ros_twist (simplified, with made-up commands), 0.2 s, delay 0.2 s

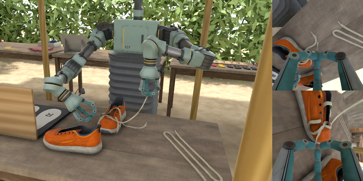R 566 -89 59, -18 73 -66, 74 54 40, 14, tips 0 -15 133, 13 7 133, -12 7 132. L 465 163 171, 0 0 -100, 9 100 0, 0, tips 0 6 134, 6 -4 134, -6 -4 134. Base. Camera 1478 313 535, -93 -19 -32, -22 97 5

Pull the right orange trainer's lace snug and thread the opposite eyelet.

right_twist: {linear: {x: -0.004, y: 0.011, z: -0.012}, angular: {x: 0.00, y: 0.00, z: 0.00}}
right_gripper: {position: 0.013}
right_thumb: {thumb_x: 0.000, thumb_y: 0.000, thumb_z: 0.000}
right_index: {index_x: 0.000, index_y: 0.000, index_z: 0.000}
right_middle: {middle_x: 0.000, middle_y: 0.000, middle_z: 0.000}
left_twist: {linear: {x: 0.000, y: 0.000, z: 0.000}, angular: {x: 0.00, y: 0.00, z: 0.00}}
left_gripper: {position: 0.000}
left_thumb: {thumb_x: 0.000, thumb_y: 0.000, thumb_z: 0.000}
left_index: {index_x: 0.000, index_y: 0.000, index_z: 0.000}
left_middle: {middle_x: 0.000, middle_y: 0.000, middle_z: 0.000}
cmd_vel: {linear: {x: 0.000, y: 0.000}, angular: {z: 0.00}}
